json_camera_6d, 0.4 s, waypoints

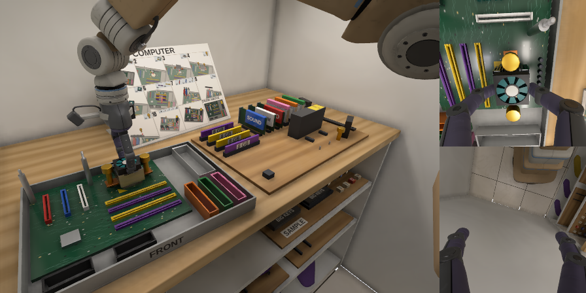R 884 -119 250, -2 87 48, -79 -31 53, 126, tips 0 -74 146, 0 74 147. L -218 35 568, -2 87 49, -57 -41 71, 43, tips 0 29 145, 0 -30 146. Base. Camera 378, 2 -87 -49
{"right": {"position": [0.884, -0.119, 0.250], "rotation": [-0.612, 0.371, -0.698, -0.790, -0.312, 0.527], "gripper": 0.126, "thumb": [0.000, -0.074, 0.146], "index": [0.000, 0.074, 0.147]}, "left": {"position": [-0.218, 0.035, 0.568], "rotation": [-0.825, 0.262, -0.501, -0.565, -0.414, 0.714], "gripper": 0.043, "thumb": [0.000, 0.029, 0.145], "index": [0.000, -0.030, 0.146]}, "base": [0.000, 0.000, 0.000]}

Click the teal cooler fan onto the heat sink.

{"right": {"position": [0.886, -0.119, 0.250], "rotation": [-0.612, 0.371, -0.698, -0.790, -0.312, 0.527], "gripper": 0.126, "thumb": [0.000, -0.074, 0.146], "index": [0.000, 0.074, 0.147]}, "left": {"position": [-0.216, 0.047, 0.575], "rotation": [-0.825, 0.251, -0.506, -0.564, -0.412, 0.715], "gripper": 0.028, "thumb": [0.000, -0.007, 0.128], "index": [0.000, 0.022, 0.117]}, "base": [0.000, 0.000, 0.000]}
